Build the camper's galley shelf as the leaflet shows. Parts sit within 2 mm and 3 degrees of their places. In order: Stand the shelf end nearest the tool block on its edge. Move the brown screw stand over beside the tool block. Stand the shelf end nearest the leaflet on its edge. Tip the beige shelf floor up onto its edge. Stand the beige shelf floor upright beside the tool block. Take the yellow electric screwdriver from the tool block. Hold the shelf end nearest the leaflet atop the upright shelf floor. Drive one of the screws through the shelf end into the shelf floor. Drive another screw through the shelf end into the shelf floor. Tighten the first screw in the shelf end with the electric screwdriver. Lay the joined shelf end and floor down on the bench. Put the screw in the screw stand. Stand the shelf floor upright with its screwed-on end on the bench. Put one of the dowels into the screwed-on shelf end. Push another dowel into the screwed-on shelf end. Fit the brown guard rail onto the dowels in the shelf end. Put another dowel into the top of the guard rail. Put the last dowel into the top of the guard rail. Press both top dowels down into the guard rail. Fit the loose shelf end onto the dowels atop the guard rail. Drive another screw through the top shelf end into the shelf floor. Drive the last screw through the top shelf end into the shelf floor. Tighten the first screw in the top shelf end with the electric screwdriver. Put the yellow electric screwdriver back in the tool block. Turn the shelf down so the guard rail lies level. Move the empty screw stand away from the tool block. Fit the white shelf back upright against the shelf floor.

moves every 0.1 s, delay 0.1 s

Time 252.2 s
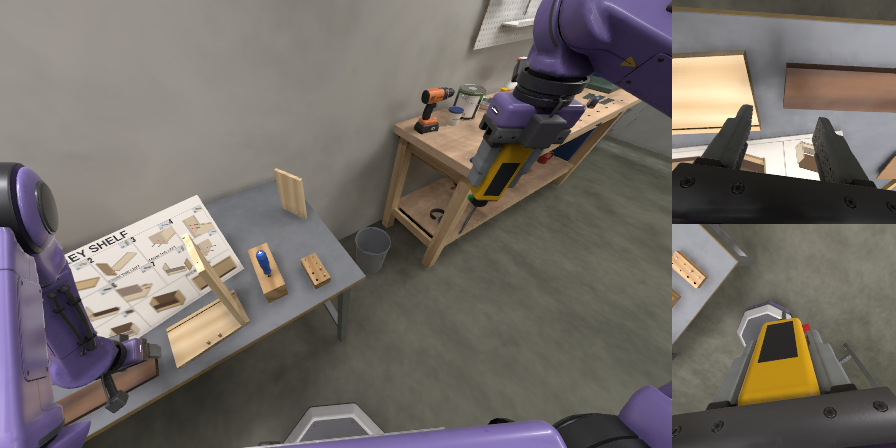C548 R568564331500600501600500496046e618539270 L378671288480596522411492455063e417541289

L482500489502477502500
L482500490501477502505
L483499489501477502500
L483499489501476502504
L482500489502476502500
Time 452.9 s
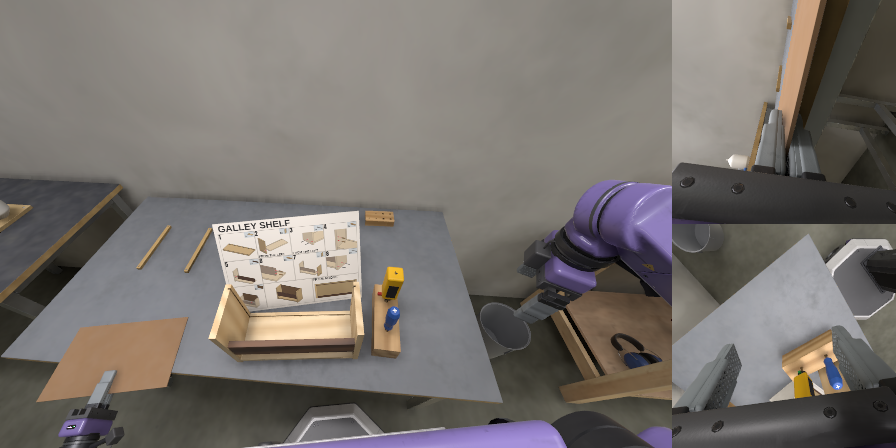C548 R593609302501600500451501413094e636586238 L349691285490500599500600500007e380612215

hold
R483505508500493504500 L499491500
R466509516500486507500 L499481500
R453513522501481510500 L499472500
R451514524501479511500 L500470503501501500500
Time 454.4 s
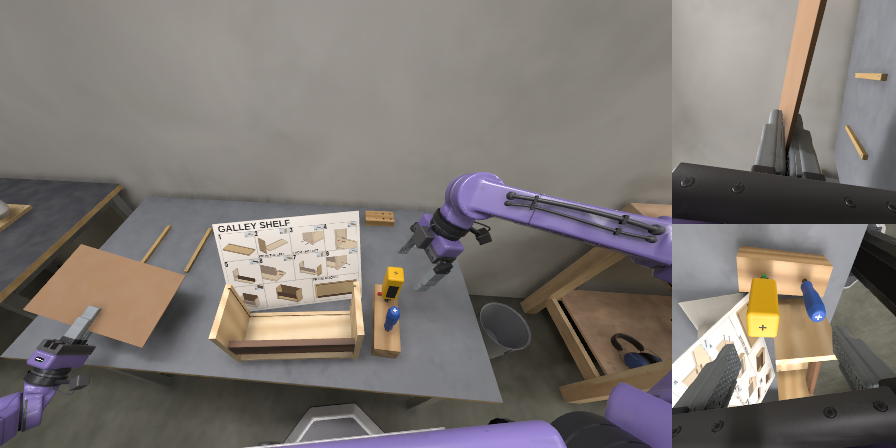C548 R544622325467594489522496402094e626559274 L350647314529479593490596525007e372596222

R466509514501486509500 L509441530507515512500
R482504507 L511441528506516513500
L514443524505516514500
L518446520503516515500
L521449518502515516500
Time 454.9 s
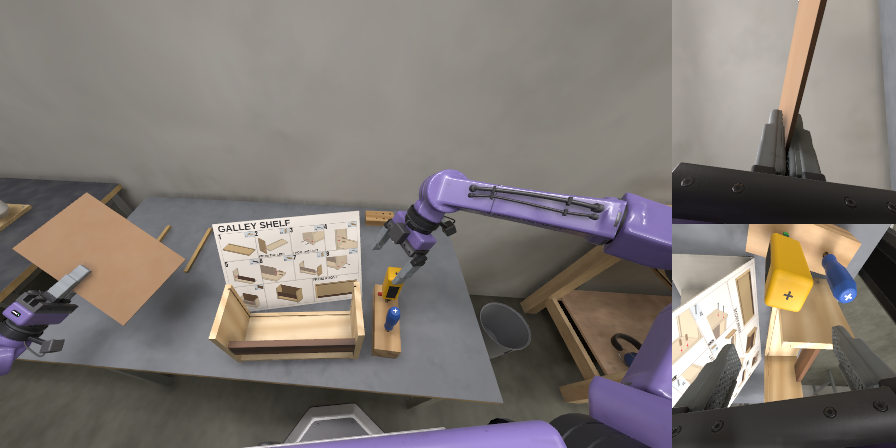C548 R533625329461591484537500407094e618558285 L355623327554479582479591537007e369587228

L524451518501515517500
L527452517501515517500
L530453515502515517500
L534454514503515517500
L536456512503515517500
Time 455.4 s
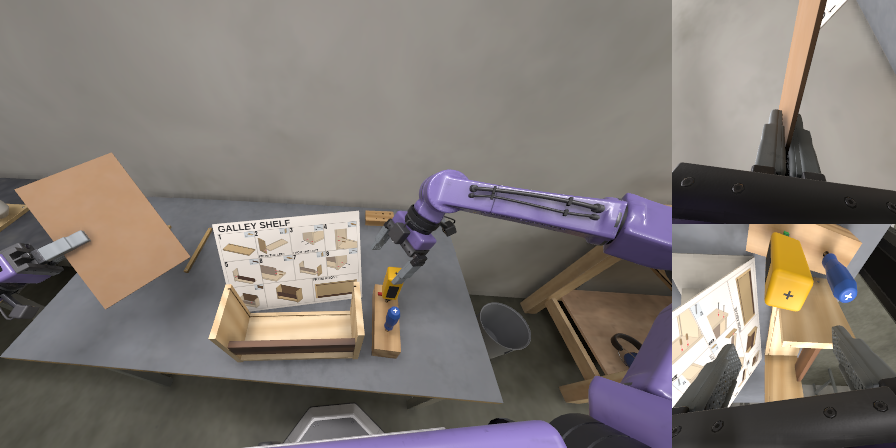C548 R533625329461591484536500407094e618558285 L366602334575495566466583544007e368577231

L539458511503514517500e500485507
L541460509503515517500e501481510
L545463508503515517500e502482510
L547465505503515517500e502481512
L548467503503515517500e504477510
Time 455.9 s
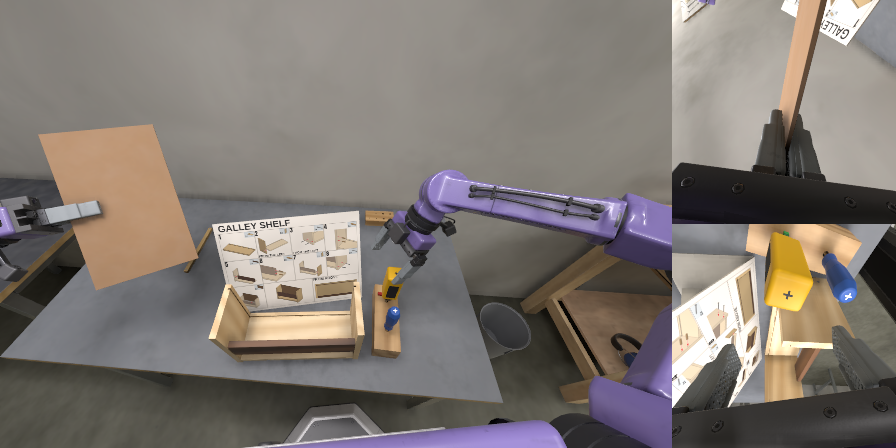C548 R533625329461591484536500407094e618558285 L384585339586515548456570556007e369570234

L549470501503515516500
L549474499503515516500
L550477497503515517500
L550480495503515517500
L550483493503515517500
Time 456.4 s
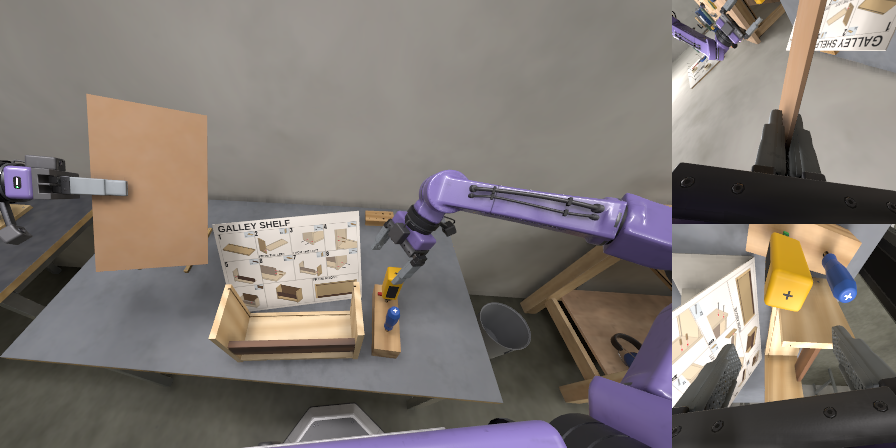C548 R533625329461591484536500407094e618558285 L405573339588536529454556569007e371559240

L549487491503515517500
L548489489503515517500
L547491488503515517500
L546494486503514517500
L544496485503514517500
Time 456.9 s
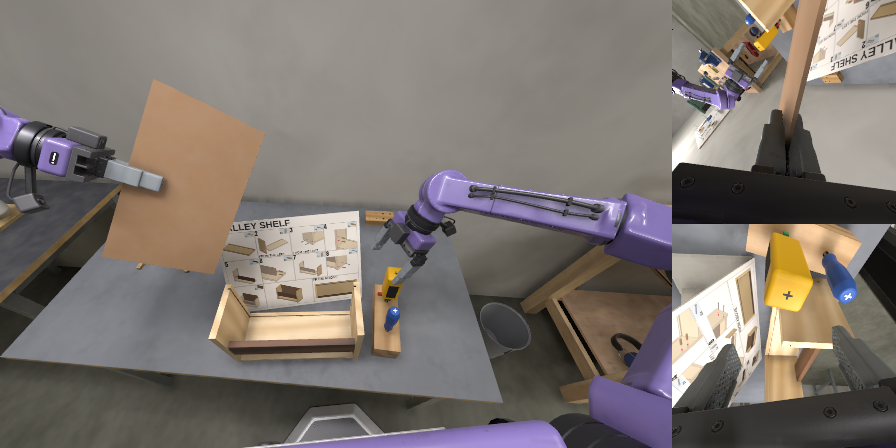C548 R533625329461591484536500407094e618558285 L426568335580558512458541581007e377546244

L542499484503514517500e514480509
L540506484502514517500e513484512
L538513484500514518500e515485514
L536520484499514518500e518481514
Re501504500 L534523484499514518500
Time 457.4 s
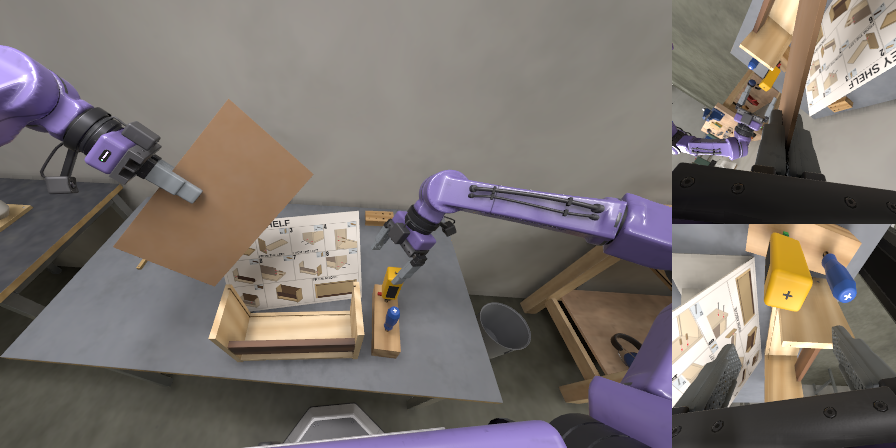C548 R533625329461591484536500407094e618558285 L444571328563578498467529590007e383536249

L532525484499513518500
L530526483499513518500
L527528484499513518500
L525529485500513518500
L524529488502513519500
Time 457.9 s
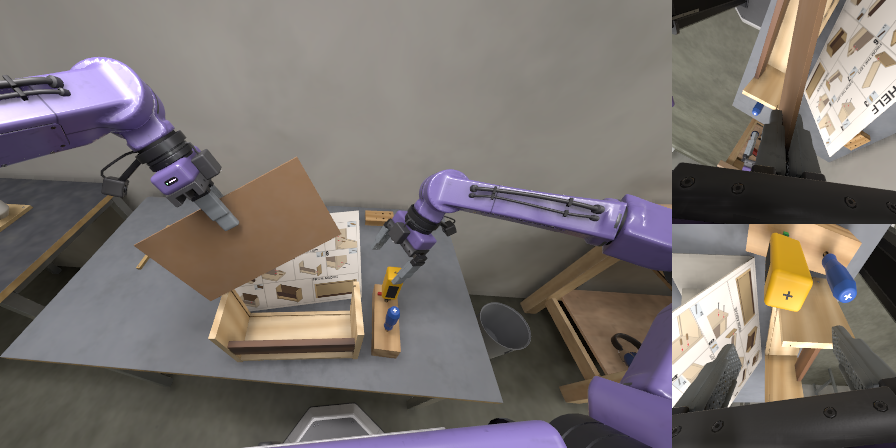C548 R533625329461591485536500407094e618559285 L457582322537592486479523595007e393527256

L523529490503513519500
L524529494505512518500
L526529498508512517500
L529527504511510516500
L531523509514509513500
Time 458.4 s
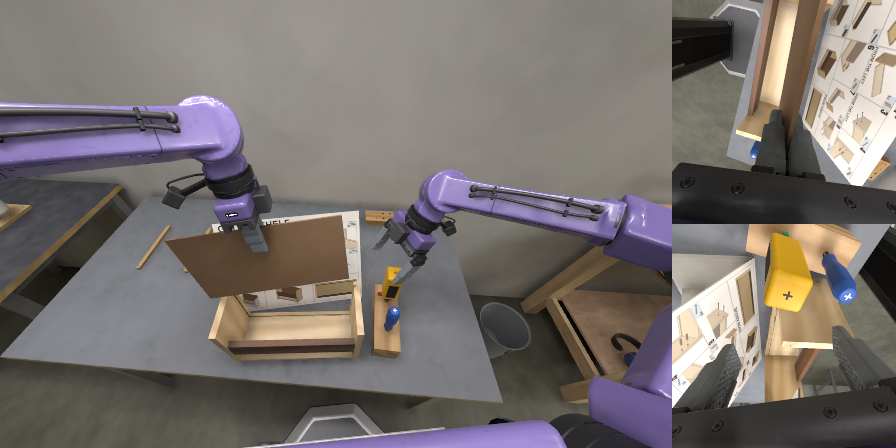C548 R533625329461591484536500407094e618559285 L468595319508599489492512599007e408520263

L523515508511506508500
hold
L503501501
hold
L499500500500500500500
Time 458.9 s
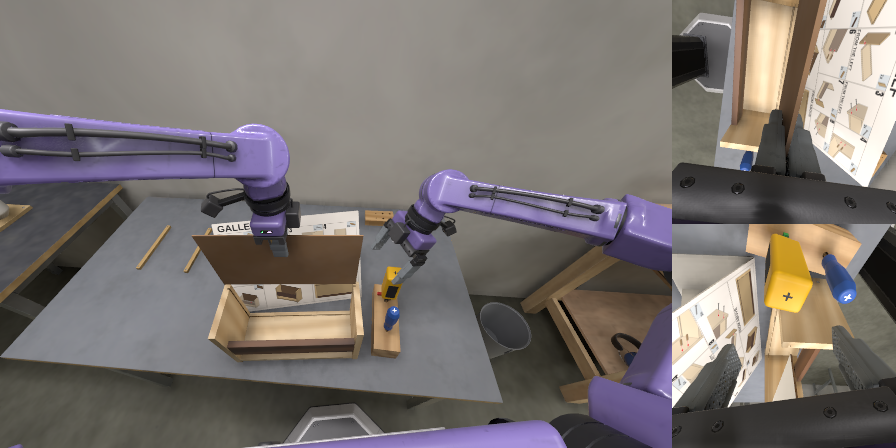C548 R532625329461591484536500407094e617559285 L475600321498600500498500600007e419517266

hold
hold
L500499500
hold
R500500499
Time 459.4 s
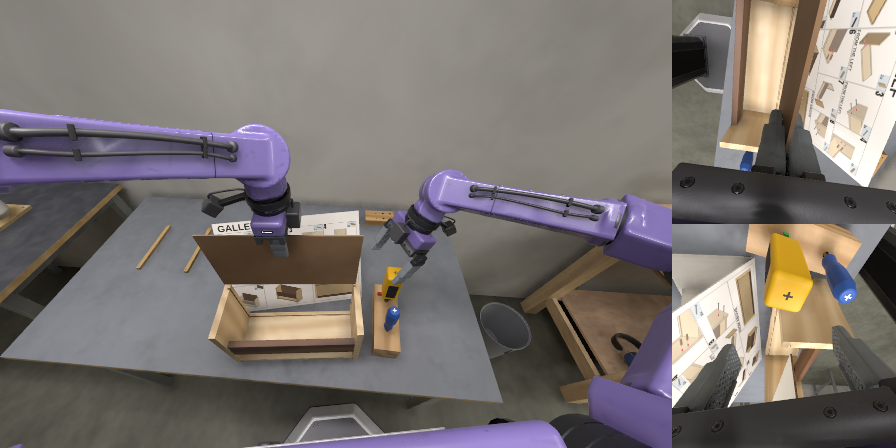C548 R532625329461591484536500407094e617559285 L475601321497600500498500600007e419517266

hold
L500499500
hold
L500499500
hold
